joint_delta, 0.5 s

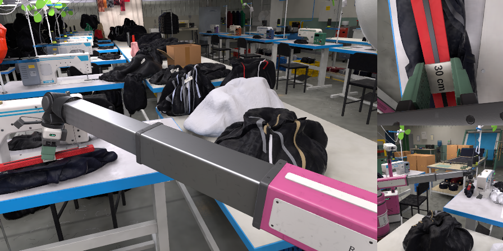R joints -81 96 299 299 17 -87 117, 60 1157 93, -27 18 -94, 57 82 -1, 30. Camera -480 304 523, 82 44 -36, 46 -89 -3

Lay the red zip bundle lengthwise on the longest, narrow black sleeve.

R500500500500500500500527
